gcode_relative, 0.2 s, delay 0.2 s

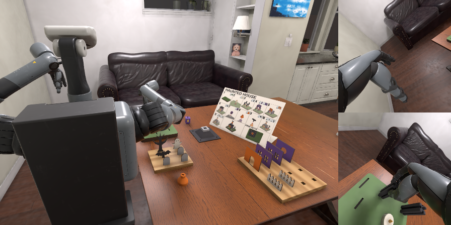R 757 -333 126, 4 -1 -100, 100 6 4, 19, tips 17 29 123, 25 65 124, 6 64 124, -14 43 57. L 583 168 371, 0 0 -100, -100 0 0, 96, tips 17 13 122, 29 -106 123, 6 -107 125, -18 -107 121. Base. Camera -521 -87 673, 86 -29 -42, -31 -95 1

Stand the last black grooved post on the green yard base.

T1 G91 G1 X-0.7 Y0.2 Z-3.5 A0.0 B0.0 C0.0 S4.5
